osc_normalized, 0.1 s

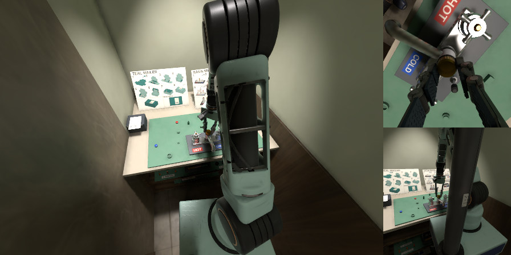R 472 -8 134, 0 0 -100, 54 84 0, 31. Base. Camera -2 129 712, 66 -5 -75, -8 -100 0

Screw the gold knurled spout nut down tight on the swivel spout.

[0.000, 0.000, 0.000, 0.000, 0.000, 0.000, 0.71, 0.000, 0.000, 0.000]
